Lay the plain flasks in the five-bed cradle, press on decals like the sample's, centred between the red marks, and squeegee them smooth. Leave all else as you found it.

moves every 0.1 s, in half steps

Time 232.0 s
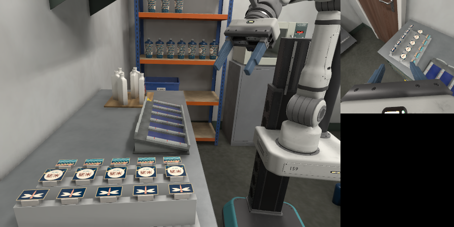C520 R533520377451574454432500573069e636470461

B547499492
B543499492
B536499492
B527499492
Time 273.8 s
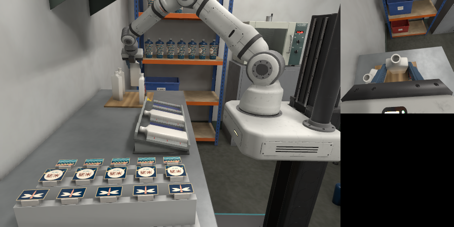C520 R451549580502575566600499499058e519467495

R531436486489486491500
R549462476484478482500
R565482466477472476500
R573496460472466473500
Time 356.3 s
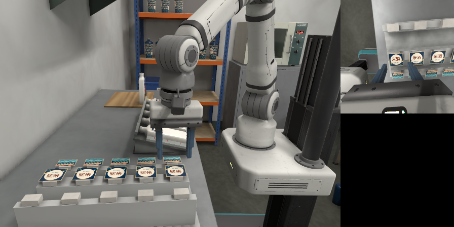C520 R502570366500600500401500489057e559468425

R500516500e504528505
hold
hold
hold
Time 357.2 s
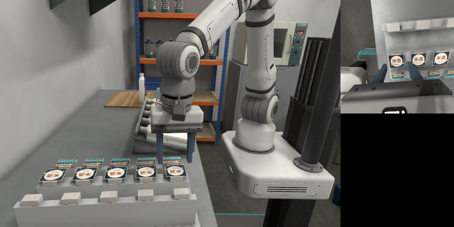C520 R503572365500600500401500489057e560472425

R505528496502502499500
R503526497
R501522497
R500516500
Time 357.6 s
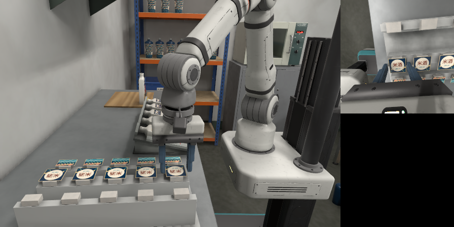C520 R503578365500600501400500490052e558473422

R500510500498500501491
R500506500
hold
R503502501
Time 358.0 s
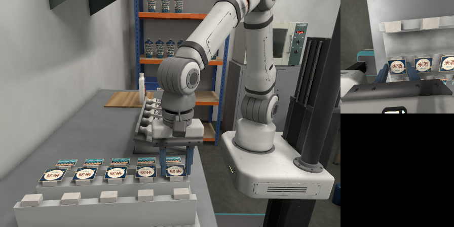C520 R503579364500600500400500490048e558473422

R503504501
hold
R503504501502500499508
hold
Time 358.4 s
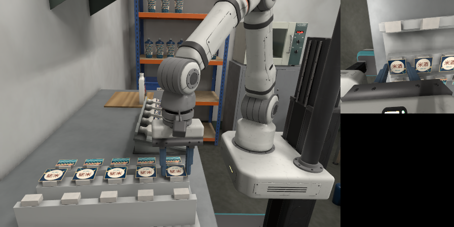C520 R503579364500600500400500490048e558473422

hold
R503504501500500500500
hold
hold
R503504501502500499504
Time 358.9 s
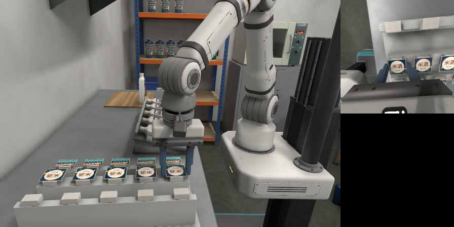C520 R503579364500600500400500491048e558473422

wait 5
R503502501
hold
R503500501500500500508
hold
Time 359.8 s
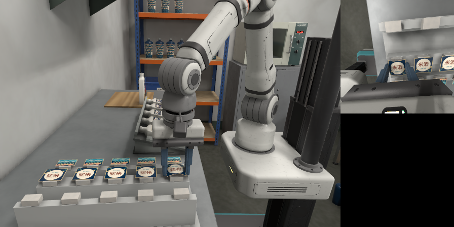C520 R504580365499600500400499491042e558473422

hold
hold
hold
hold
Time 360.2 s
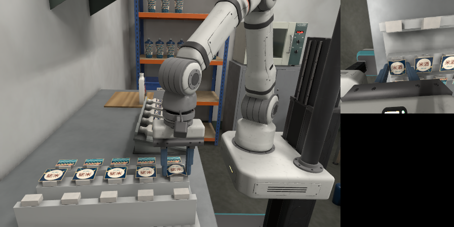C520 R504580365499600500400499491046e558473422

hold
R501490502
R500480506500504500500
R497472524498512501500
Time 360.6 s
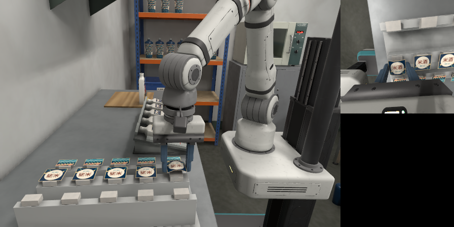C520 R504577366499600500400499493046e559473423

R496470547497524503500
R495470577495538504500
R495476596495548504500
R495482601495554504500
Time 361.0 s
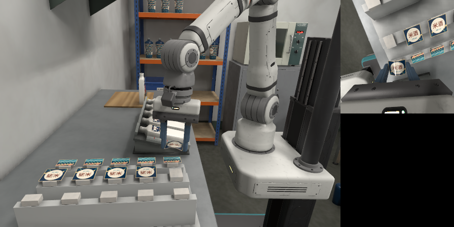C520 R503571383496600497403497523046e566468435

R494488592496556506500
R494496580496558506500
R496502564496558506500
R494506554496556506500
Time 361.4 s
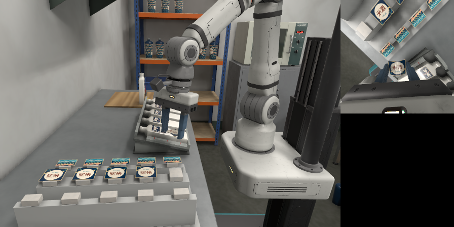C520 R502571399490599495421495562046e574466444

R495508550496556506500
R495510550496556506500
R497510549495556504500
R497508549494556506500
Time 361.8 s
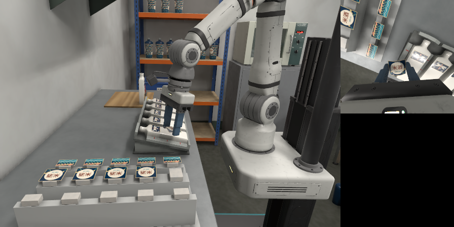C520 R501573410485599496454496589046e578465448

R495508550494556506500
R496508547496554506500
R497508543495550504500
R498506532497538503500
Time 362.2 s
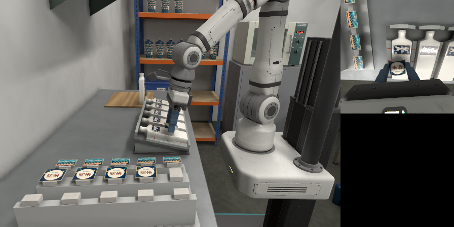C520 R500575419480598498491500600046e582465450

R499504521499526503500
R499502511
hold
R500498500500500500500
hold
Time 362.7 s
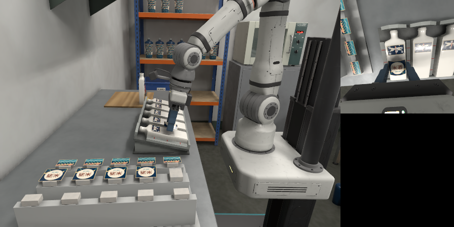C520 R500575421479598500499500600046e582465450

hold
hold
R496506499
R494510500
R491514499500498500500
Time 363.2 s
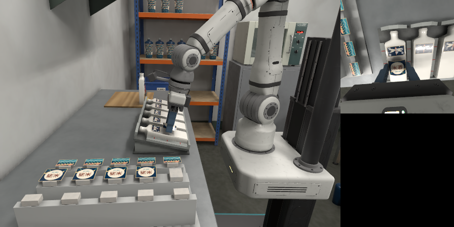C520 R499576421479598500498500600046e581465450

R494514500
R496512499
R498508501500500500511
hold
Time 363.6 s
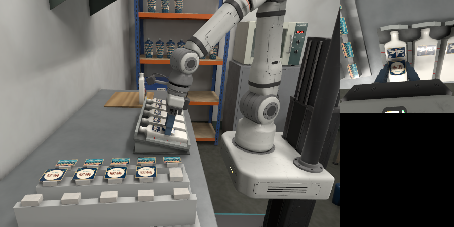C520 R498578421479598500498500600046e579465449

hold
hold
hold
hold
R501492497
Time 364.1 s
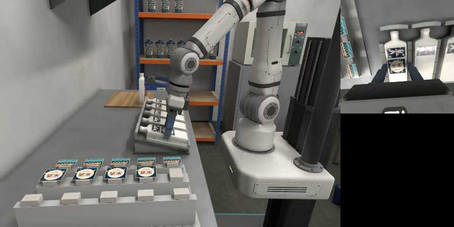C520 R498579421480598500498500600057e578465449

R504482494500498500500
R508474480500488500500
R511474463502476499500
R514482439505462496500
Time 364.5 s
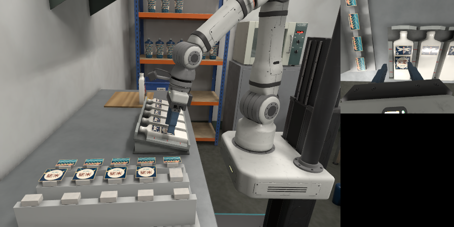C520 R500574415480598498485499599057e581465450

R512490420506450494500
R508496413506444494500
R503498417504444494500
R494498424504444494500
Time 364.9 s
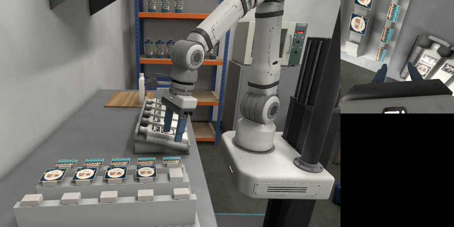C520 R501572398485599496447495585057e576466445

R482498430504442494500
R475498435504442494500
R473500437504444494500
R473500437504444494500
